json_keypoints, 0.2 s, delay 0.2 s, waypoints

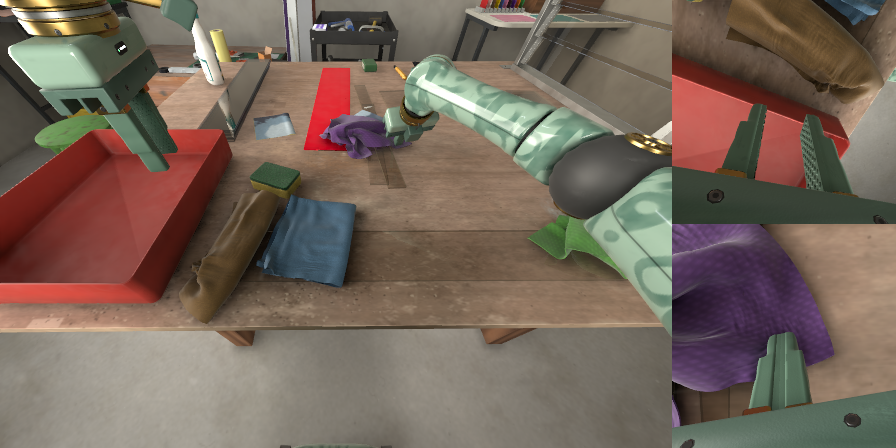R 835 -168 17, 54 0 -84, 15 -98 10, 0. L 518 223 182, 1 1 -100, -99 -17 -1, 29. Base. Head 0 50. Camera 263 0 346, 64 0 -77, 0 -100 0
{"right": {"points": [770.4, -168.3, 118.0, 833.7, -158.1, 16.1, 836.8, -177.8, 18.0]}, "left": {"points": [517.2, 221.7, 302.5, 493.9, 218.8, 182.2, 542.4, 227.0, 182.7]}, "base": [0.0, 0.0, 0.000], "head": [0.002, 0.873]}

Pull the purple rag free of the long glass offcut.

{"right": {"points": [769.4, -167.3, 123.2, 831.8, -152.2, 20.7, 836.4, -181.7, 23.5]}, "left": {"points": [517.6, 221.6, 302.3, 494.3, 218.2, 182.1, 542.7, 226.7, 182.5]}, "base": [0.0, 0.3, 0.000]}
